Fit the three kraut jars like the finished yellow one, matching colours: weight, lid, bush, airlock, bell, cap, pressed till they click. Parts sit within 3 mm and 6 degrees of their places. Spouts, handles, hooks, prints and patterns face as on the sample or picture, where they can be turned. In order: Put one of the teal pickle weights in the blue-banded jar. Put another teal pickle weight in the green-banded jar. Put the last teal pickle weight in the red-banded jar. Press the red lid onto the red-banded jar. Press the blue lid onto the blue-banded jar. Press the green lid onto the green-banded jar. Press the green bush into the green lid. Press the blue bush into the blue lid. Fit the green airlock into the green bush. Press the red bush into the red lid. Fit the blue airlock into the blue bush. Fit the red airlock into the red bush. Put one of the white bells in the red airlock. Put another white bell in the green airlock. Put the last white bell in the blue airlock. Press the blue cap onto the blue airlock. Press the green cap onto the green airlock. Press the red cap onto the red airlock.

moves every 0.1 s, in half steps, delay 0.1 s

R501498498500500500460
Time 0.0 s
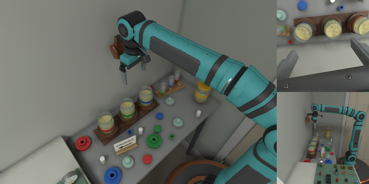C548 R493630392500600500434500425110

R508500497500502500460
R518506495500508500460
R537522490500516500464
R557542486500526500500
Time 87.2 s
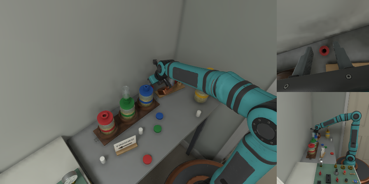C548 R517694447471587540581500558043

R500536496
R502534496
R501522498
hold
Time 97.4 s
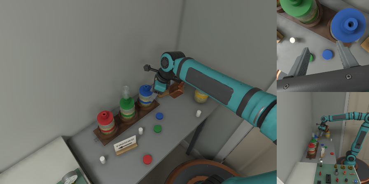C548 R516664398469595504514500599056

R572512599498488479500
R571512601498486479500
R571512601501486478500
R569512600501486478500
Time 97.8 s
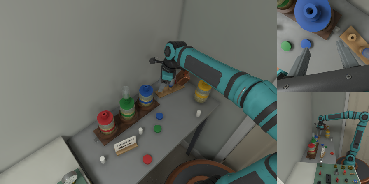C548 R528667415480598501506500600056

R569512600501488478500
R568514598501488478500
R567516597501488478500
R564516589500488480500
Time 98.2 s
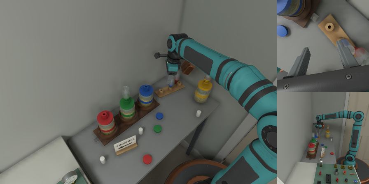C548 R540669432492600500498500600056

R550516570500490485500
R534514548502494490500
R516508524
hold
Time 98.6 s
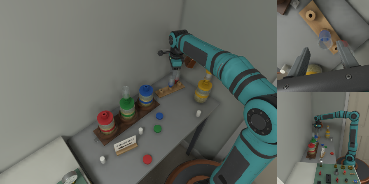C548 R547672443499600500494500600056

R500500500501500498500
hold
hold
hold
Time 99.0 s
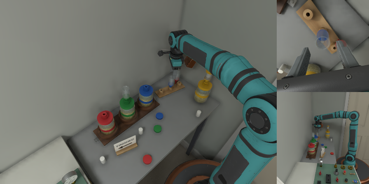C548 R547672443500600500494500600056

R501496498
hold
R499494497
hold
R500496496
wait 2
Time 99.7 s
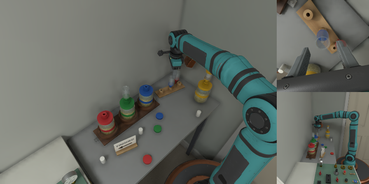C548 R547672443500600500494500600056

hold
R499510497
R499524497
R499546497
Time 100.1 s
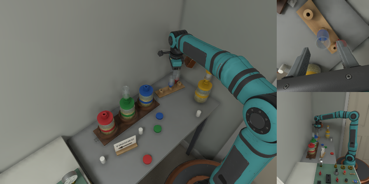C548 R547674443500600500494500600056

R501558498
R501556498
R501540498
R499520497
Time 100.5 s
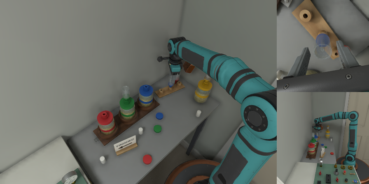C548 R547683443500600500494500600056

R500506496
hold
hold
R501496498500500500460
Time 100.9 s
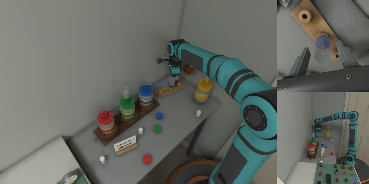C548 R547685443500600500494500600056

R501496498500500500460
R501498498500500500460
R501498498500500500490
R499498497500500500490
R499498497500500500490
hold
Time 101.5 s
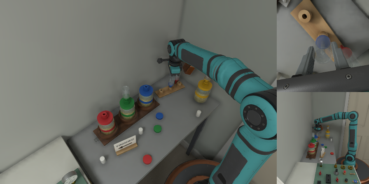C548 R547684443500600499494501600035

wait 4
R501486498
R501472498
R499454497
R496442494
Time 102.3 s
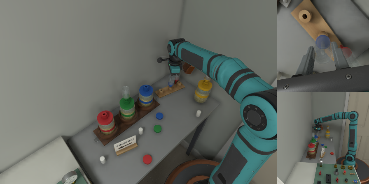C548 R547682443500600499494501600035

R481430483
R464422469500502500500
R445416452
R432416442502504501500
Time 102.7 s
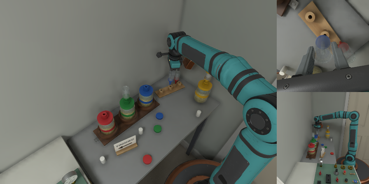C548 R543670440500600500495500600035

R425418437500504500500
R422420435500506500500
R420422434
R420426434499506502500
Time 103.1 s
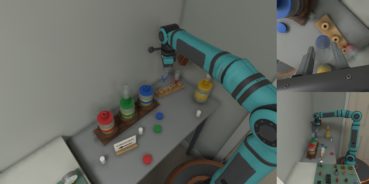C548 R530656429501600500497500600035

R418430433
R418434433499506502500
R422444435
R431458443499504502500
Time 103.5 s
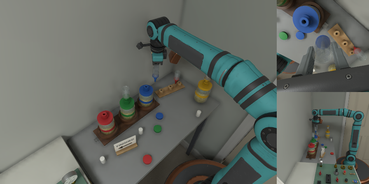C548 R516644418500600500500500600035

R450482459
R470500474
R486506487
R496504494500502500500
